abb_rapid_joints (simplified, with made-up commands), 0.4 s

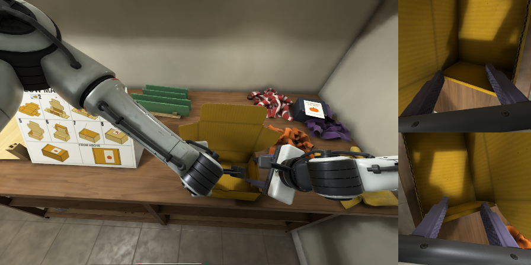R joints 97 60 -124 143 38 -62 31, 383 -181 76, 48 16 -86, 83 -41 39, 63. L joints 105 0 -123 118 59 -72 43, 409 2 71, 54 2 -84, -84 -8 -54, 82. Torso joints 380. Base. Head 0 49. Camera 146 0 536, 66 0 -75, 0 -100 0
T_ROB_R: MoveAbsJ [96.9,59.8,-123.7,142.9,37.5,-62.0,30.6], v10, fine, tool0;
T_ROB_R: g_MoveTo 62.9;
T_ROB_L: MoveAbsJ [105.4,0.1,-123.2,118.4,58.5,-72.4,43.0], v10, fine, tool0;
T_ROB_L: g_MoveTo 81.9;
Set_torso [379.6];
Set_base [0.0,0.0,0.0];
Set_head [0.1,48.7];

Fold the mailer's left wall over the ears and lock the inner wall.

T_ROB_R: MoveAbsJ [96.2,60.0,-124.6,141.0,39.9,-60.1,29.2], v40, fine, tool0;
T_ROB_R: g_MoveTo 61.5;
T_ROB_L: MoveAbsJ [106.1,1.7,-123.8,119.5,59.0,-72.5,41.9], v40, fine, tool0;
Set_torso [378.5];
Set_base [-0.1,0.2,0.0];
Set_head [0.2,48.7];
